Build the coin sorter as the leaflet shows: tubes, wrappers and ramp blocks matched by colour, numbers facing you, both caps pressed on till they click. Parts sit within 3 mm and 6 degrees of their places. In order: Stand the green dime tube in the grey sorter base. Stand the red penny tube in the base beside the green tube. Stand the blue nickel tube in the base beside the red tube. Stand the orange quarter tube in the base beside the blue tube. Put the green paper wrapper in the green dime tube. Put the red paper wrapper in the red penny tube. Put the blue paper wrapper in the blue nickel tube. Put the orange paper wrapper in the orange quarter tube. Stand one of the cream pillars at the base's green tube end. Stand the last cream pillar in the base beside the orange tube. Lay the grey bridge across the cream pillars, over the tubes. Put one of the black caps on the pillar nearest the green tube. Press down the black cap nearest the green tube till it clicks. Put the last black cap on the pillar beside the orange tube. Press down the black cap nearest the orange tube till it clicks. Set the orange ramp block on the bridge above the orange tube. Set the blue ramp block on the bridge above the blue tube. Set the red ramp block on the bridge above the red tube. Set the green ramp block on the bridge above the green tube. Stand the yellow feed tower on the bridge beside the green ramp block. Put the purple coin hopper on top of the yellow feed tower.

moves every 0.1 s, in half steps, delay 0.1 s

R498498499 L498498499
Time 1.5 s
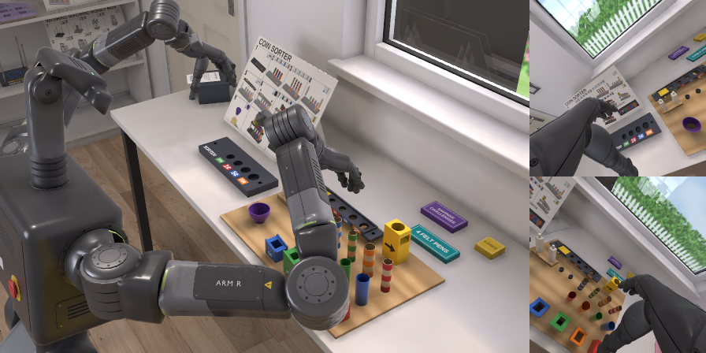C533 R524680511500600500580500559096t515488623i521606624m504606625r487607622l472604602e513667426 L462662601500600500420500440096t515512623i521394624m504394625r487393622l472396602e377652607

B503496499
B511487495
B520476490
B529466486
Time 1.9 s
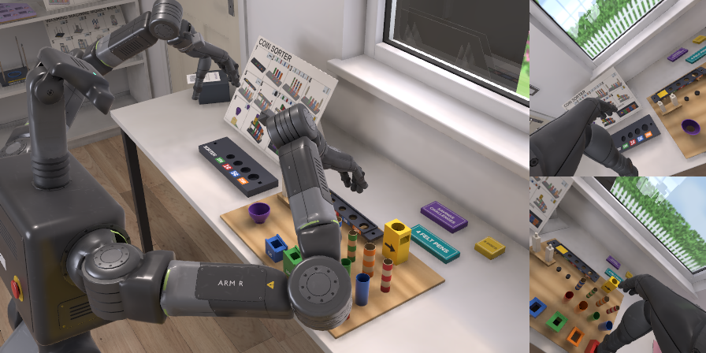C533 R533679506500600500582500558096t515488623i521606624m504606625r487607622l472604602e519667422 L473662597500600500418500442096t515512623i521394624m504394625r487393622l472396602e386652606

B534458483
B535457483
B533460484
B528467487
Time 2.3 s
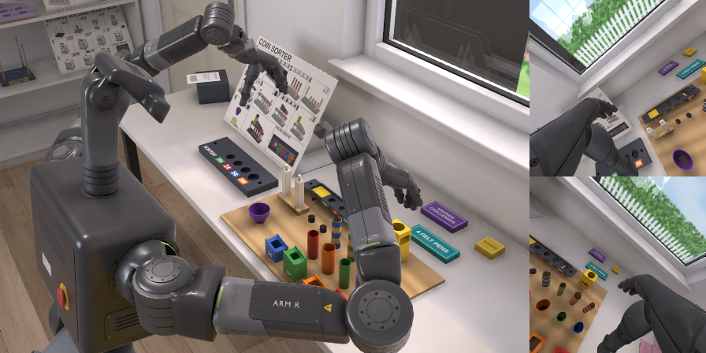C533 R556680494499600500584501554096t515488623i521606624m504606625r487607622l472604602e539667410 L500662587499600500416499446096t515512623i521394624m504394625r487393622l472396602e414652600

B519477490
B509489495
hold
hold
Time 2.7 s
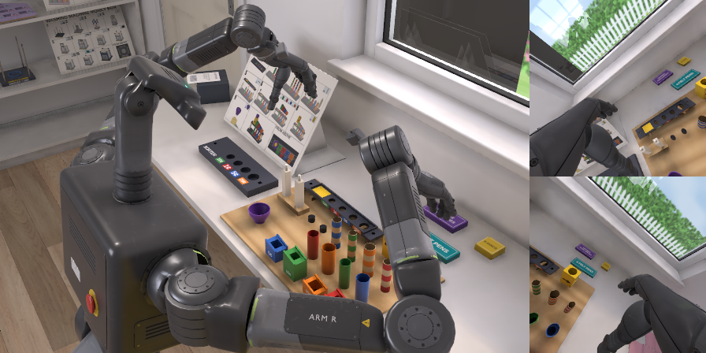C533 R564680489500600500585500553096t515488623i521606624m504606625r487607622l472604602e546666405 L509662584500600500415500447096t515512623i521394624m504394625r487393622l472396602e424652598

hold
hold
hold
hold
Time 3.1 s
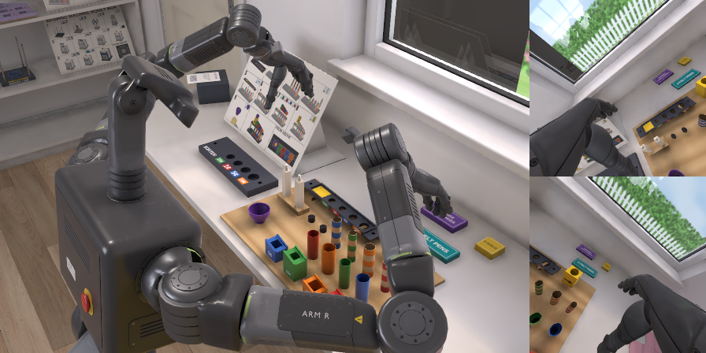C533 R563680489500600500585500552096t515488623i521606624m504606625r487607622l472604602e545667405 L509662584500600500415500447096t515512623i521394624m504394625r487393622l472396602e424652598

hold
L496496499
hold
hold
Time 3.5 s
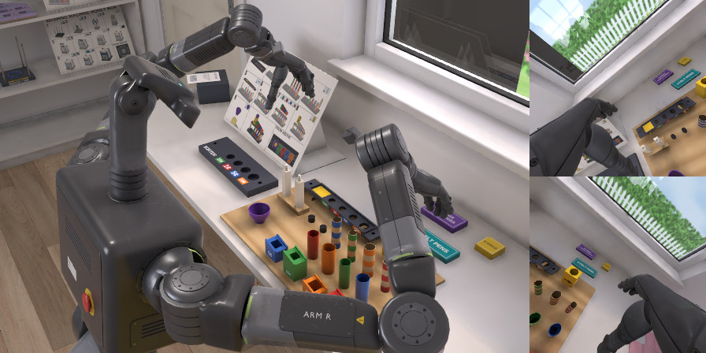C533 R563680489500600500585500553096t515488623i521606624m504606625r487607622l472604602e546666405 L509662584500600500415500447096t515512623i521394624m504394625r487393622l472396602e424652598

hold
Li499500500m500513500r500505501
Li497500500m500539491r500528499l501515506
Li495500500m501556468r501560478l505546502
Li495500500m502546454r502558452l507563477
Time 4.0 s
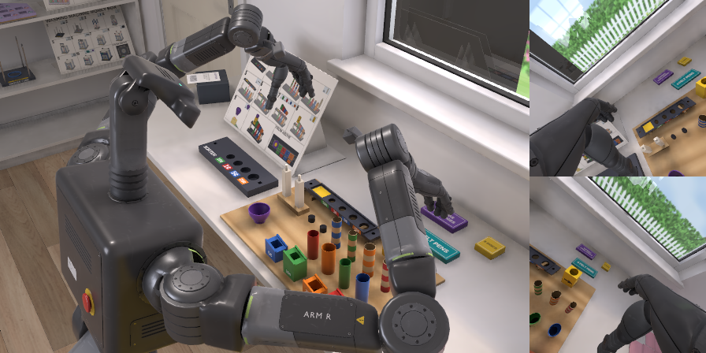C533 R563680489500600500585500553096t515488623i521606624m504606625r487607622l472604602e546666405 L509662584500600500415500447082t515512623i518395624m504434614r486427619l473416609e425652598

Lm502522460r504533448l506546454
Ll503518458
Ll500500480
Ll501500497
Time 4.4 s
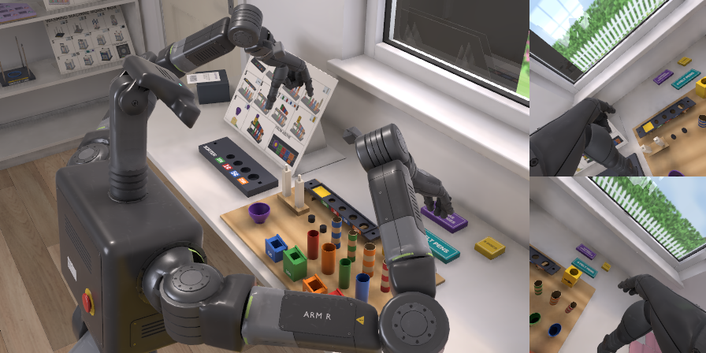C533 R563680489500600500585500553096t515488623i521606624m504606625r487607622l472604602e546667405 L509662584500600500415500447072t515512623i515395624m506456575r490460567l478461562e425652598

Lr500500499l501500498
hold
Ll500499497
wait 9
R500496484 L503508482t500495502i500510502
R500496463 L511520464t500490502i500516502
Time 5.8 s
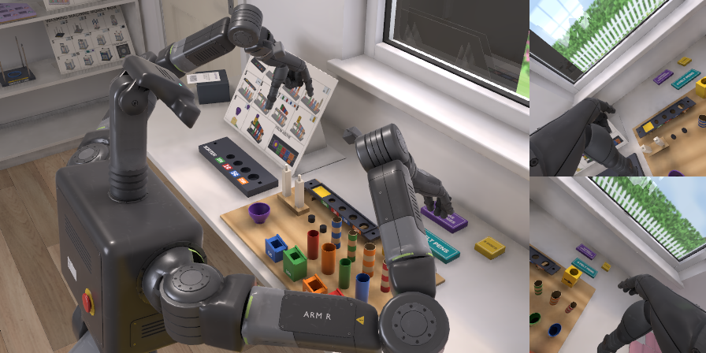C533 R563680489500600500585500553096t515488623i521606624m504606625r487607622l472604602e545667404 L509662584500600500415500447071t515512623i515395624m506456574r490460566l479461560e425652598

R503494435 L520536438t500489501i500516501
R504492416 L528546420t500488500i500511500
R505490403 L532554406t500490500i500511500
R506490399 L534556404t500489500i500511500e559508482
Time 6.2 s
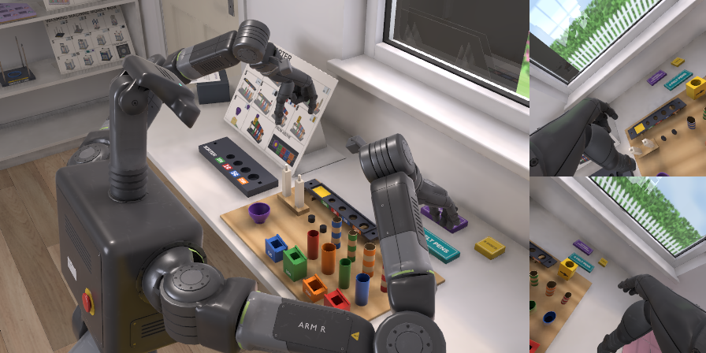C533 R564679475500600500585500552096t515488623i521606624m504606625r487607622l472604602e540667390 L514670571500600500415500447048t515498625i515414625m506456574r490460566l479461560e433654596

R505490397 L532556406t500489500i500504500e562506477
R504490399 L533554408t500490500i500504500
R504488401 L532556406t500498500i500506500
R503490406 L532558406t501487498i502519496m500500498r500500498l500500498
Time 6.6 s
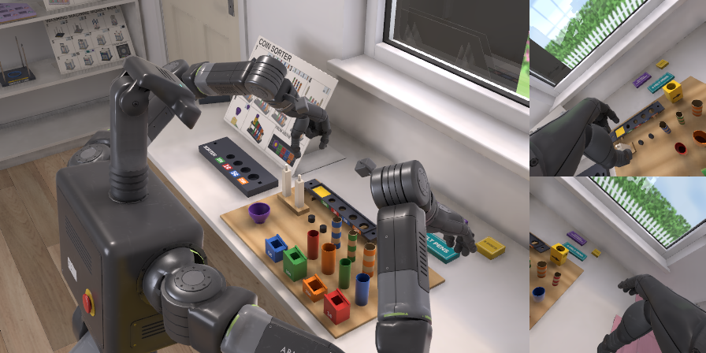C533 R565677454500600500585500553096t515488623i521606624m504606625r487607622l472604602e529668372 L521682551500600500415500447031t515486625i515422626m506456574r490460566l479461560e447656590

R503492420 L530556407t500499500i500500499m499500500r500500499l501500500
R502492437 L531558409t499499500i499494501m500500501r500500501l500500501e570516452
R501494458 L532558411i499490502m500500501r500500501l500500501
R499494473 L532560411t500501500
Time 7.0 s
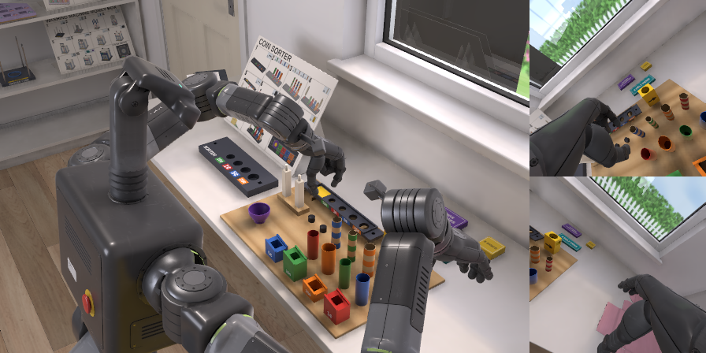C533 R566676438500600500585500553096t515488623i521606624m504606625r487607622l472604602e519667362 L528695531500600500415500447027t515482624i515425625m506456574r490460566l479461560e462660580

R499496488 L530566413
L526568422
L520566438
L513560457e526528466
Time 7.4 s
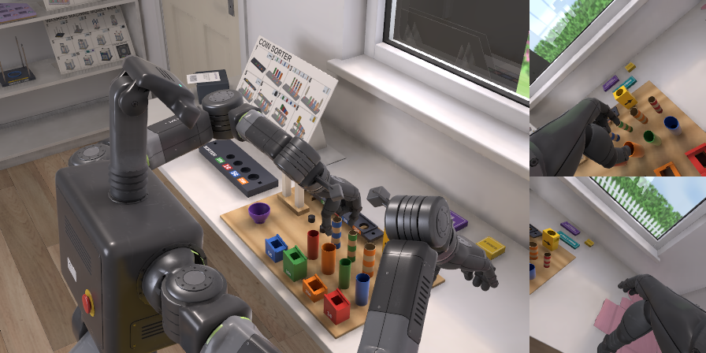C533 R567676435500600500585500553096t515488623i521606624m504606625r487607622l472604602e518667361 L535709513499600500415499447028t515483624i515424626m506456574r490460566l478461560e474667568

L504546478
L500530492
R496498501 L498512499
hold
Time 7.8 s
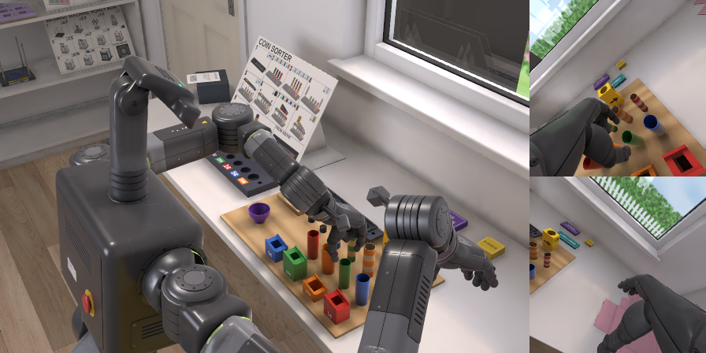C533 R566676436500600500585500553096t515488623i521606624m504606625r487607622l472604602e518667361 L536718509500600500415500447028t515483624i515424626m506456574r490460566l478461560e475671565

hold
L498498501
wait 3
R494494502 L496496501
hold
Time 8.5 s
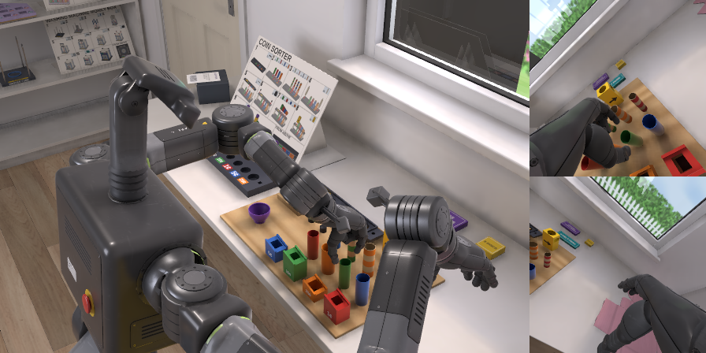C533 R566676436500600500585500552096t515488623i521606624m504606625r487607622l472604602e518667361 L536718509500600500415500447028t515483624i515424626m506456574r490460566l478461560e475671565

hold
hold
L497508503t500496500i500503500
L497518503t500494500i500505500
L497528503i500505500
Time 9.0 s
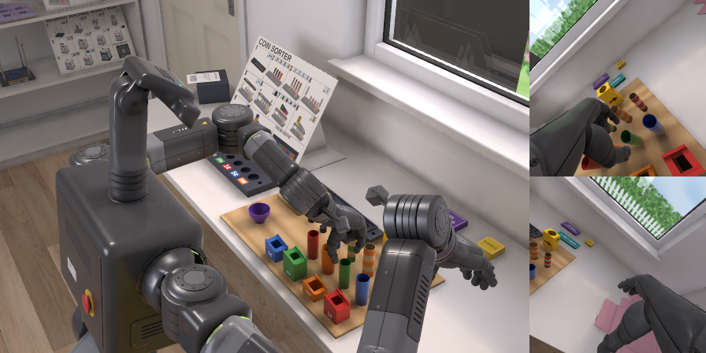C533 R566675436500600500585500553096t515488623i521606624m504606625r487607622l472604602e518667361 L536719509500600500415500447025t515481624i515425626m506456574r490460566l478461560e475672566

L499532502t500495500i500506500
L498530501t500496500i500506500
L498522501t500496500i500506500
L498510501t500496500i500506500
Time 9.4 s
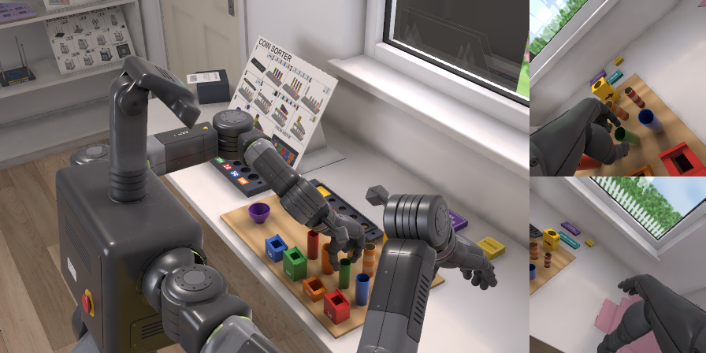C533 R566675436500600500585500553096t515488623i521606624m504606625r487607622l472604602e518667361 L536726509500600500415500447015t515475624i515432626m506456574r490460566l478461560e475676565

Lt500496500i500506500
Lt499500500i500502500
L498494501t500494498i501506498m500500499r500500499
L498478501t501489497i502511496m500500497r500500497l501500497
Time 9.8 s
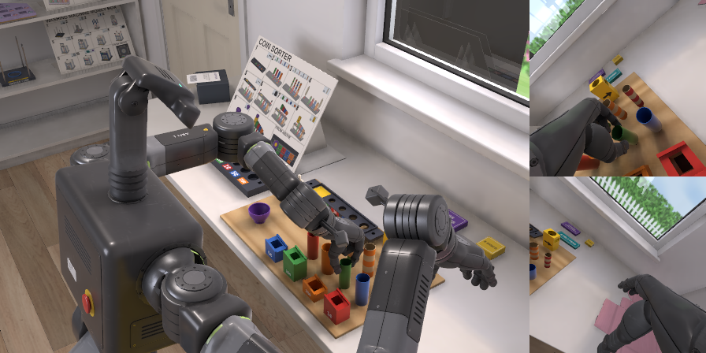C533 R566675436500600500585500553096t515488623i521606624m504606625r487607622l472604602e518667361 L536727509500600500415500447013t515474625i515435626m506456574r490460566l478461560e475676565

L496454501t502485496i502514495e502470501
L493424506m500500497r500500497e498454507
L490406517t501487497i501511497m500500497r500500497l501500498e491448513
L481412536t500492498i500506498m500500497l501500498e477454529
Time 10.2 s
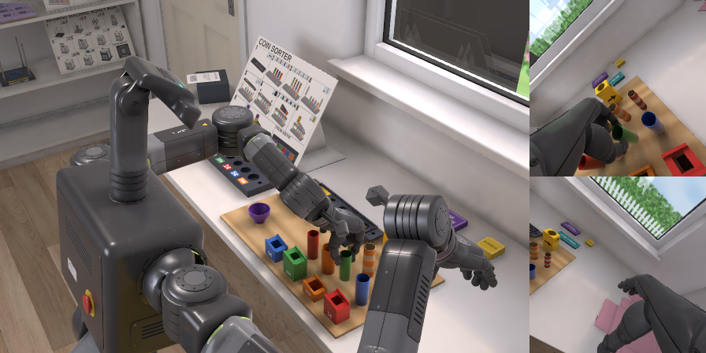C533 R566675436500600500585500553096t515488623i521606624m504606625r487607622l472604602e518667361 L535713511500600500415500447011t515473624i516437625m506456570r490460562l479461556e474668567

L468434556t500493499i500505499m500500497r500500497l500500498
L457464578i501506499m500500497r500500497l500500498
L449488595t501494499m500500497r500499498l500499498
L444502605e413506578
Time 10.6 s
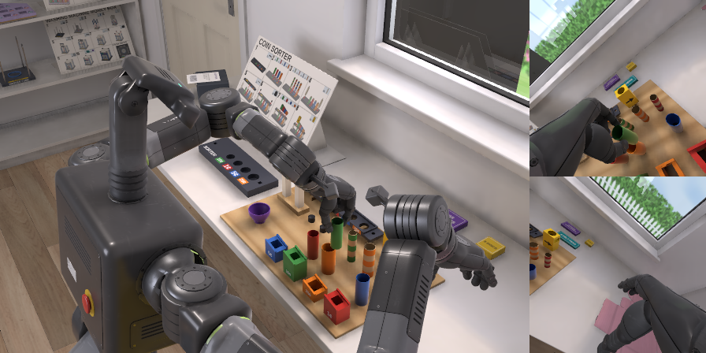C533 R566675436500600500585500553096t515488623i521606624m504606625r487607622l472604602e518667361 L529704523500600500415500447011t515472624i515436626m506456567r490460559l479461554e463665580

L442504605l500499499e404506574
L442504605r499498499e398508567
L442506605e394510558
L444506605e389510549
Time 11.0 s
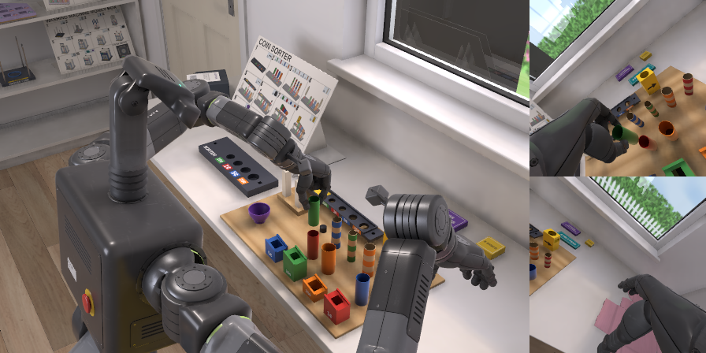C533 R566675436500600500585500553096t515488623i521606624m504606625r487607622l472604602e518667361 L518706545500600500415500447011t516472625i515436626m507456566r490458558l479459553e442666594

L444506605e386510539
L444504605e384510532
L444504605t500493498i501507498e382508524
L444506605t500491498i501509498m500499499r500500499e386508515
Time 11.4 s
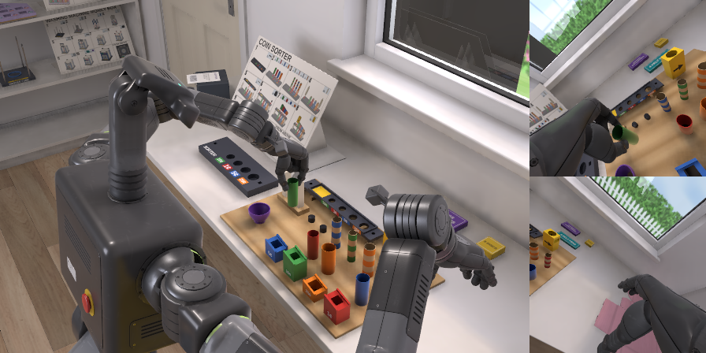C533 R566675436500600500585500553096t515488623i521606624m504606625r487607622l472604602e518667361 L506707567500600500415500447011t516472625i515436626m507456566r490458558l478459553e418668601

L442506607502500499500t500493498i501507498e391506505
L442506607t500491498i501508498m500499499l500499499e398504497
L444504605t501490498i502510497m500500499r500499499
L444504605t501488497i502511496l500499499
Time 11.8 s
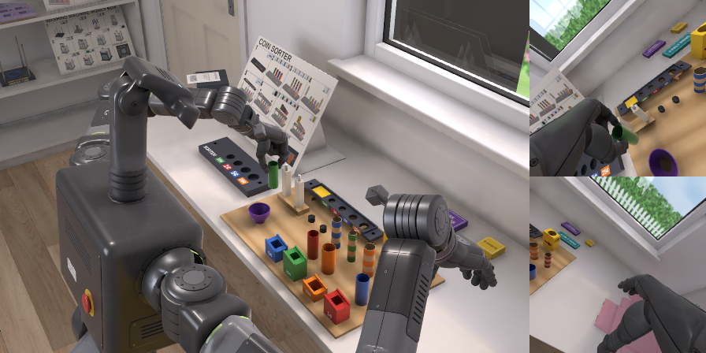C533 R566675436500600500585500553096t515488623i521606624m504606625r487607622l472604602e518666361 L495709589500600500415500448011t515472624i515436626m507455564r490458557l478459552e397669601

L444506605t501487497i502513496m500500499r500499499
L444506605t501486496i501513496m500500499
L444506605
L442506607i502513496
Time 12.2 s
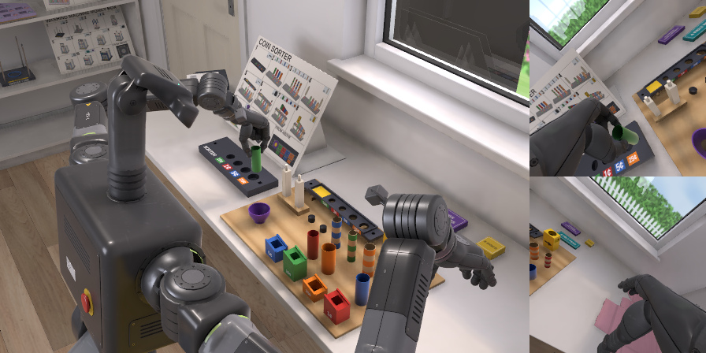C533 R566675436500600500585500553096t515488623i521606624m504606625r487607622l472604602e518667361 L484710611500600500415500448011t515472624i515437625m507455563r490457556l478458551e383670598

L444506605i502514496
L446506604
L448510597
L456520582
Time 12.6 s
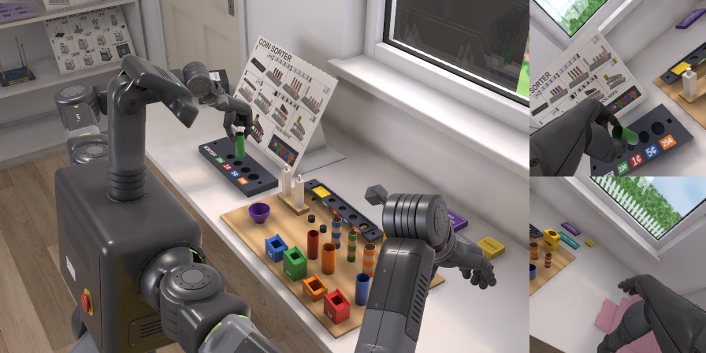C533 R566675436500600500585500553096t515488623i521606624m504606625r487607622l472604602e518667361 L472712633500600500415500448010t515471624i515437625m507455563r490457556l478458551e377670596

L464528564
L480530534
L491526513
L500516500t501489497i502512496r500500499
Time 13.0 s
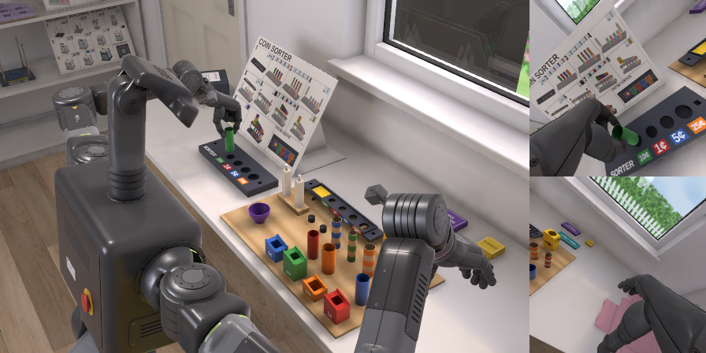C533 R566675436500600500585500553096t515488623i521606624m504606625r487607622l472604602e518667361 L466718645500600500415500448010t515471624i515437625m507455563r490457556l478458551e377671596

Lt501493498i501507498
L499498498t501495499i501506499r500500501
Lm500500501l501501501
Lt500494499
